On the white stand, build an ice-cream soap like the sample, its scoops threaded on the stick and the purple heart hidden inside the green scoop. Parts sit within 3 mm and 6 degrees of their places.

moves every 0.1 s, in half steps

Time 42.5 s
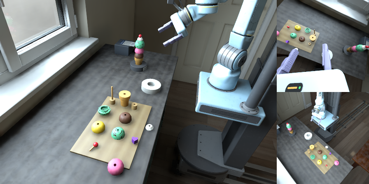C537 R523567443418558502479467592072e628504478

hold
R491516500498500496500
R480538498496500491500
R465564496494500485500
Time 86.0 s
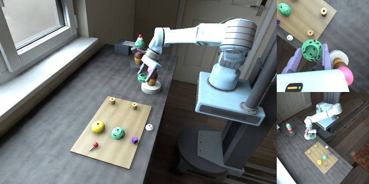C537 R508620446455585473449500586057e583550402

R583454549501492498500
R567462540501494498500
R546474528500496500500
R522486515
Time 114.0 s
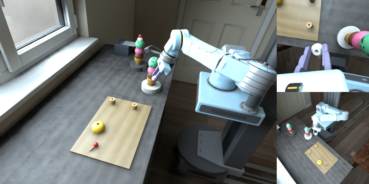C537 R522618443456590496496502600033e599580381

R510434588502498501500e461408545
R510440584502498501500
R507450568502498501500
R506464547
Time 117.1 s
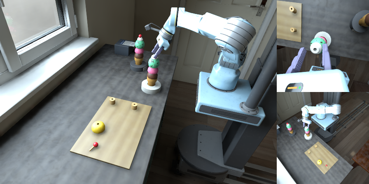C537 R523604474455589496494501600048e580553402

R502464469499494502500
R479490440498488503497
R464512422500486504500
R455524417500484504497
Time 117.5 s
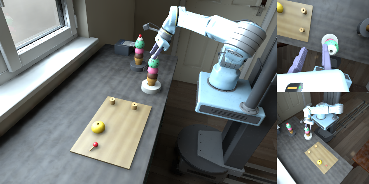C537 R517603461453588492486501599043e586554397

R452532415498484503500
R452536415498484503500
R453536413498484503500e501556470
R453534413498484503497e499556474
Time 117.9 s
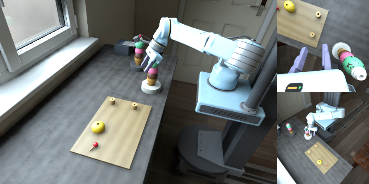C537 R506611442452587485474502596041e588565391

R451536412498484503500e498552478
R452536415498484503500e496550482
R453536413498482503500e495550484
R453534413498482503496e494550487
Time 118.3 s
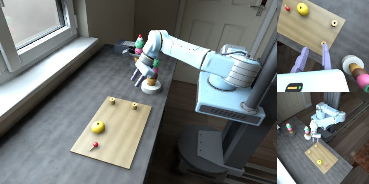C537 R496618423453586479462502592038e587577386

R452534415497484505500
R452536415497484505500
R452536415498484503500
R452534415498484503497e479548500
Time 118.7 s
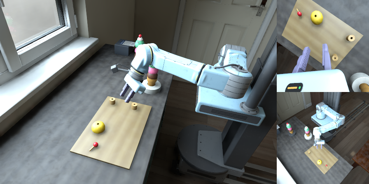C537 R485626404453584472451502587034e584587385

R450534414498484503500e478552502
R452534415499484506500
R452536415497484505500
R452538418498484503497
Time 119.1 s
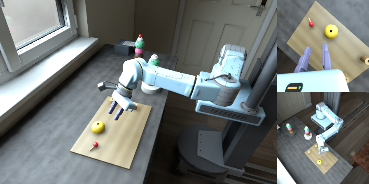C537 R474634385455582465441502581031e579597386

R452542422498484503500e464542519
R455544429498486503500e458544522
R463542447e466536520
R476532470499496502500
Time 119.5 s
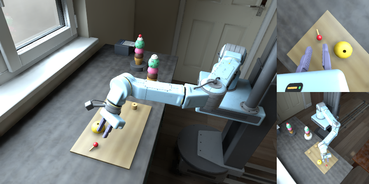C537 R466643371457581461435501576030e571605390

R488518489
hold
R499500502499500502500
hold
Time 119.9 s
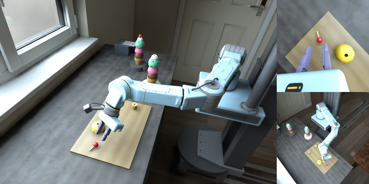C537 R465644371456581461434501575030e569607391

R500500500
R497504498
R486522492
R478542485500500500497
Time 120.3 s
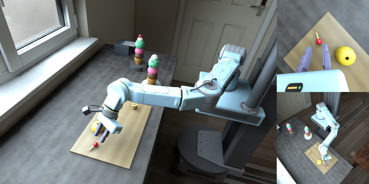C537 R463648369456581461434501575030e568608392

R481546480
R490534481
R498520487
hold
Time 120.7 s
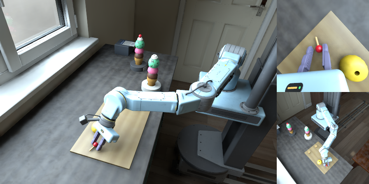C537 R461654366456581461434501575027e565612394

hold
R500500500500500500488
hold
hold
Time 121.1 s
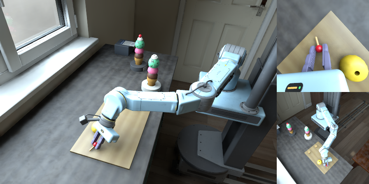C537 R461654366456581461434501575019e565612394

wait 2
R500498500500500500496
hold
R500500500
hold
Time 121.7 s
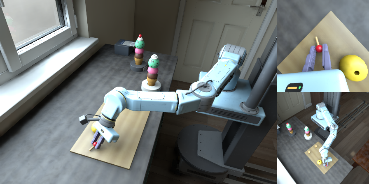C537 R461654366456581461434501575018e565612394

R502498501e498504499
R503478506503496499500e503494499
R508458514508492502500
R521450535519484504500
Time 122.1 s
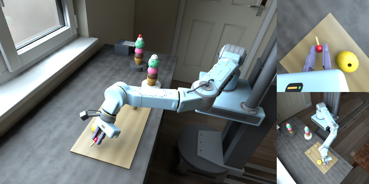C537 R462648369457582462431497572018e566610394

R535450556528474504500
R543448570535466504500
R544448576539464504500e530458483
R545448579541462505500e532460484
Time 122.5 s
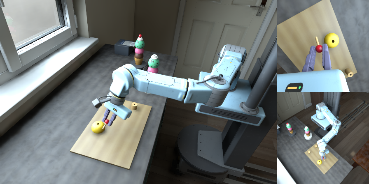C537 R472637384462589475416478549018e572601390

R547446579541462505500e534454485
R547446579541464505500e533452487
R546448581541462505500e536450488
R546446581541462505500e535450490
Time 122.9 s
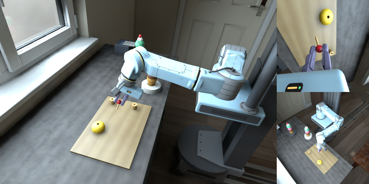C537 R482625401463592491408464514018e580590386

R546446581541462505500e537452491
R546446581541462505500e539454492
R546446581541462505500
R544444580543464506500
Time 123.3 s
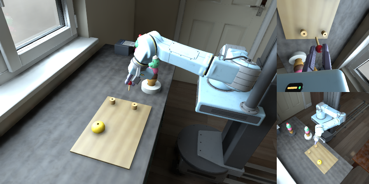C537 R493614419459591507411462476018e588580385

R544444580542464508500
R545446579540462507500
R544444580541462505500e543458501
R544444580541464505500e540464502
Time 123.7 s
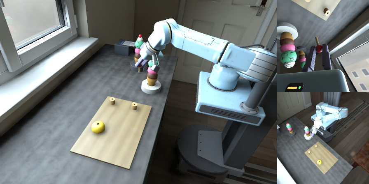C537 R502602436451585521424470442018e597570385

R546448581538466506500
R549454583534468505500
R548462585529474505500
R548472585523480504500e526452519
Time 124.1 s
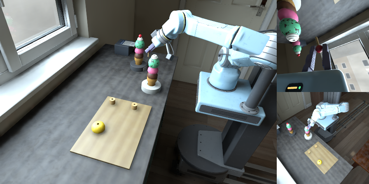C537 R513593454443577527441484421018e606559388

R548482582517486503500
R540492567
R529500546504498500500
R514502524
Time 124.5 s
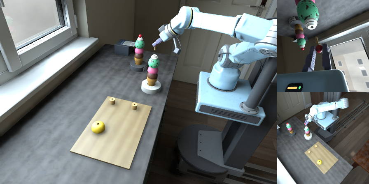C537 R521592467441575529445489417018e609550393

hold
hold
hold
R500514500
R500526500
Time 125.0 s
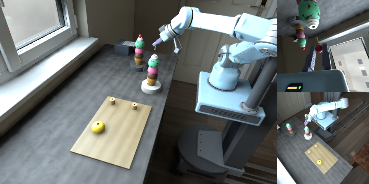C537 R521593467441575529445489417018e608550393

R500530500
R502528501
R502524501
R500518500
